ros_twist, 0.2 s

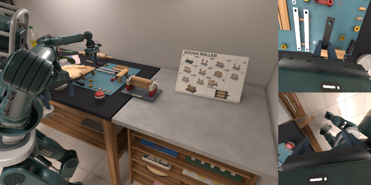R 199 -120 1133, 0 -1 -100, -84 -54 1, 110. L 476 502 1032, 11 -18 -98, -85 -53 0, 19. Base. Camera 249 -857 1573, 35 78 -52, 91 -41 0

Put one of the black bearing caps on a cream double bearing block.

right_twist: {linear: {x: 0.000, y: 0.000, z: 0.000}, angular: {x: 0.00, y: 0.00, z: 0.00}}
right_gripper: {position: 0.110}
left_twist: {linear: {x: 0.030, y: -0.065, z: 0.181}, angular: {x: 0.04, y: 0.03, z: 0.34}}
left_gripper: {position: 0.000}
cmd_vel: {linear: {x: 0.000, y: 0.000}, angular: {z: 0.00}}
